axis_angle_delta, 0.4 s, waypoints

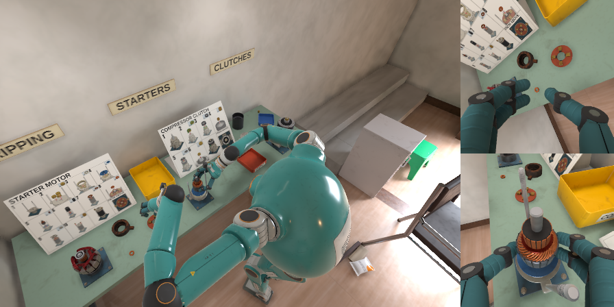R 445 83 121, 39 65 -65, 87 -50 3, 46, tips 0 -32 145, 12 31 147, -12 30 147. L 444 353 242, 55 16 -82, -61 -59 -53, 19, tips 0 19 145, 12 -17 146, -12 -17 146. Base. Camera -79 554 1087, 39 -56 -73, -82 -58 0

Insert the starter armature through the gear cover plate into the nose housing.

right position: 0.0 0.0 -0.2; rotation: -0.23 0.25 -0.94 0.3; gripper: 5.5; thumb: 0.0 -0.4 0.0; index: 0.0 0.5 0.0; middle: 0.0 0.5 0.0
left position: 0.0 0.0 0.0; thumb: 0.0 0.0 0.0; index: 0.0 0.0 0.0; middle: 0.0 0.0 0.0
base: 0.0 0.0 0.0
